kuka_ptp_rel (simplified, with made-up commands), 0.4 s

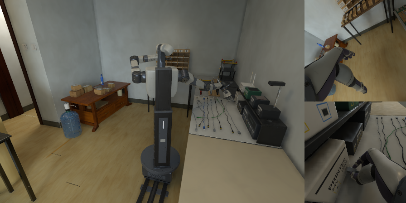R joints 35 52 36 28 -41 -97 153, 210 -863 39, -22 -59 -78, -93 36 0, 3, tips 15 34 124, 16 59 125, 6 45 62, -10 43 55, -22 42 51. L joints 108 9 -85 97 72 -94 86, 516 -70 322, 0 0 -100, -100 0 0, 96, tips 15 12 123, 21 -106 124, 4 -106 125, -13 -107 122, -28 -104 102. Torso joints 672. Base. Camera -1368 170 719, 92 -5 -39, -6 -100 -1

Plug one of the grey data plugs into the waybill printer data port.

R: PTP_REL {A1 8.73, A2 3.19, A3 -4.25, A4 -12.37, A5 -2.52, A6 5.17, A7 3.63}
R: GRIP(0.4)
L: PTP_REL {A1 0.01, A2 -0.23, A3 -0.04, A4 -0.23, A5 -0.01, A6 -0.02, A7 -0.03}
